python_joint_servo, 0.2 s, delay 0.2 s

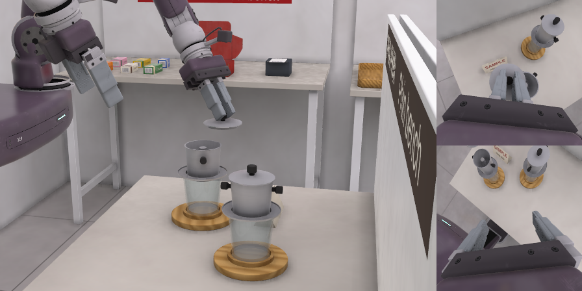R joints 2 -19 13 138 35 38 105, 310 -119 328, 26 34 -90, 73 -69 -5, 94. L joints 14 10 29 115 89 28 46, 465 182 228, 49 -36 -79, -61 -79 -1, 17. Torso joints 791. Base. Camera 684 -1040 521, -18 94 -28, 98 19 0
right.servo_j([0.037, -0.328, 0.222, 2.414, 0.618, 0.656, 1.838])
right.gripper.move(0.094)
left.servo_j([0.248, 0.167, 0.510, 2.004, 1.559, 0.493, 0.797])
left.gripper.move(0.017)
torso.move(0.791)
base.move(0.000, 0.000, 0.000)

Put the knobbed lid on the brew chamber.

right.servo_j([0.036, -0.329, 0.221, 2.414, 0.616, 0.657, 1.840])
left.servo_j([0.339, 0.059, 0.621, 2.115, 1.651, 0.527, 0.584])
left.gripper.move(0.000)
